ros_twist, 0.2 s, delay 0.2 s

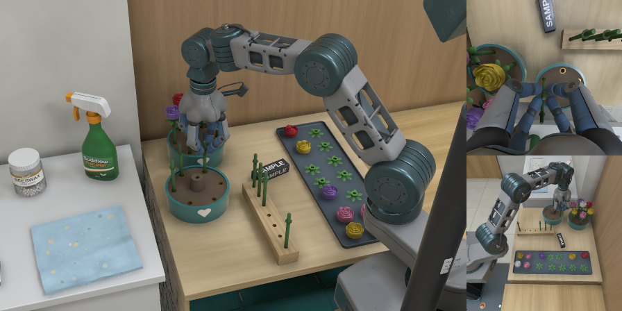R 573 356 141, 0 0 -100, -73 68 0, 19, tips 0 -19 157, 19 0 157, 0 19 157, -18 0 157. Base. Camera -561 643 1059, 74 -24 -63, -29 -96 2

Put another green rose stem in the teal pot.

twist: {linear: {x: 0.000, y: 0.001, z: 0.037}, angular: {x: 0.00, y: 0.00, z: 0.00}}
gripper: {position: 0.020}
thumb: {thumb_x: 0.000, thumb_y: 0.000, thumb_z: 0.000}
index: {index_x: 0.000, index_y: 0.000, index_z: 0.000}
middle: {middle_x: 0.000, middle_y: 0.000, middle_z: 0.000}
ring: {ring_x: 0.000, ring_y: 0.000, ring_z: 0.000}
cmd_vel: {linear: {x: 0.000, y: 0.000}, angular: {z: 0.00}}
